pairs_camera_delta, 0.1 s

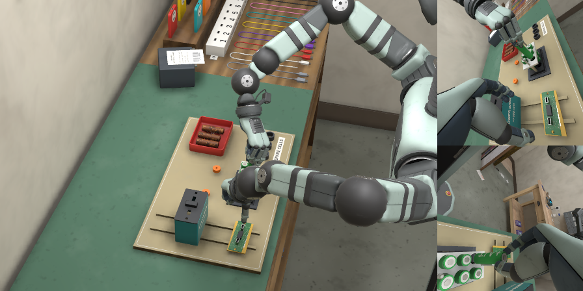R 85 40 1831, -23 81 53, 51 57 -64, 7, tips 13 25 104, 13 51 105, 6 38 52, -8 36 47. L 46 146 1703, -2 75 66, 37 62 -69, 60, tips 12 -3 105, 20 -75 105, 5 -76 105, -9 -34 55. Base. Camera 2236, 2 -75 -66

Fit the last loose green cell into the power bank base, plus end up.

R: position x=+0 y=+4 z=+4 grip=-7 thumb thumb_x=+1 thumb_y=+11 thumb_z=-3 index index_x=+2 index_y=-11 index_z=-4 middle middle_x=+0 middle_y=+0 middle_z=+0 ring ring_x=+0 ring_y=+0 ring_z=+0 | L: position x=+0 y=+0 z=+0 grip=+1 thumb thumb_x=+0 thumb_y=+0 thumb_z=+0 index index_x=+0 index_y=+0 index_z=+0 middle middle_x=+0 middle_y=+0 middle_z=+0 ring ring_x=+0 ring_y=+0 ring_z=+0 | base forward=+0 left=+0 turn_left=+0.0
